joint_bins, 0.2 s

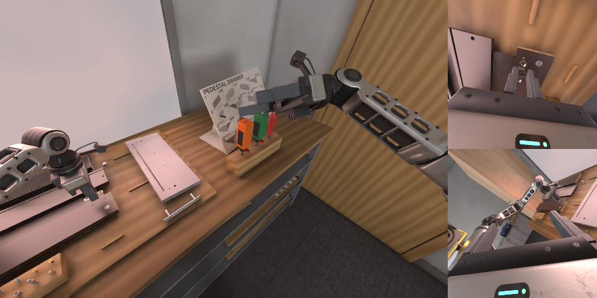R joints 55 49 -44 97 145 -67 -27, 429 -93 380, -15 98 -8, 77 7 -64, 110. L joints 41 50 -39 85 60 -96 -36, 470 366 84, 0 1 -100, -83 -56 0, 18. Torso joints 479. Base. Camera 124 -8 540, 75 -8 -66, -10 -99 0

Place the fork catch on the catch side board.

128 128 128 128 128 128 128 255 126 127 127 125 127 132 125 0 128 128 128 128
